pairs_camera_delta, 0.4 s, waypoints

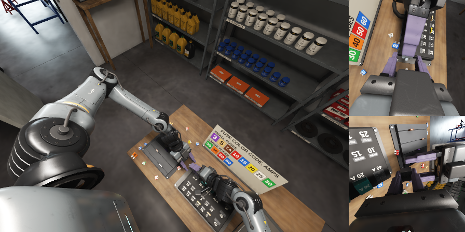R 101 267 731, -49 -10 87, -50 -78 -37, 27. L 79 254 752, 49 79 37, -71 61 -34, 50. Base. Camera 893, 0 -48 -88

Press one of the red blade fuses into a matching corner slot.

R: position x=+17 y=+16 z=-7 rotation rx=+7.6 ry=+5.0 rz=-25.9 grip=-27 | L: position x=-55 y=-14 z=+6 rotation rx=+17.0 ry=+13.0 rz=+11.1 | base forward=+0 left=+0 turn_left=+0.0
